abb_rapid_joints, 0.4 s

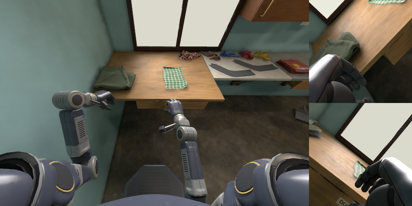R joints 42 -20 -48 113 3 -25 -19, 491 -91 810, 61 10 -79, 78 13 62, 27, tips 15 26 125, 21 68 126, 4 68 125, -13 68 121, -28 71 109. L joints 44 24 -29 118 30 -97 -13, 461 253 871, 8 -2 -100, -96 26 -9, 21, tips 15 -29 124, 21 -65 126, 4 -65 125, -12 -65 121, -28 -67 109. Torso joints 493. Base. Head 0 52. Camera 108 1 1347, 62 0 -79, 0 -100 0
T_ROB_R: MoveAbsJ [42.3,-20.0,-47.9,113.4,3.3,-25.5,-18.7], vmax, fine, tool0;
T_ROB_R: g_MoveTo 26.5;
T_ROB_R: Set_thumb [15.2,26.3,124.6];
T_ROB_R: Set_index [21.0,67.8,125.6];
T_ROB_R: Set_middle [3.8,67.7,125.2];
T_ROB_R: Set_ring [-12.7,68.4,121.3];
T_ROB_R: Set_little [-27.9,70.6,109.5];
T_ROB_L: MoveAbsJ [44.2,24.3,-28.9,117.8,30.2,-97.5,-12.9], vmax, fine, tool0;
T_ROB_L: g_MoveTo 21.0;
T_ROB_L: Set_thumb [15.1,-28.9,124.3];
T_ROB_L: Set_index [21.0,-64.8,125.5];
T_ROB_L: Set_middle [3.9,-65.1,125.0];
T_ROB_L: Set_ring [-12.2,-65.0,121.5];
T_ROB_L: Set_little [-27.7,-67.4,109.2];
Set_torso [492.5];
Set_base [0.0,0.0,0.0];
Set_head [0.1,51.9];

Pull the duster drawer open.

T_ROB_R: MoveAbsJ [14.3,-19.1,-23.3,97.4,17.5,9.6,-25.6], vmax, fine, tool0;
T_ROB_R: g_MoveTo 37.1;
T_ROB_R: Set_thumb [15.3,20.1,124.6];
T_ROB_R: Set_index [21.0,72.9,125.6];
T_ROB_R: Set_middle [3.8,72.8,125.2];
T_ROB_R: Set_ring [-12.6,73.4,121.3];
T_ROB_R: Set_little [-27.9,75.6,109.4];
T_ROB_L: MoveAbsJ [44.2,24.3,-28.9,117.7,30.2,-97.4,-13.0], vmax, fine, tool0;
T_ROB_L: g_MoveTo 20.9;
T_ROB_L: Set_thumb [15.4,-29.2,124.4];
T_ROB_L: Set_index [21.1,-64.7,125.6];
T_ROB_L: Set_middle [4.0,-65.3,125.4];
T_ROB_L: Set_ring [-12.1,-65.0,121.4];
T_ROB_L: Set_little [-28.0,-67.1,109.8];
Set_base [0.1,0.0,0.0];
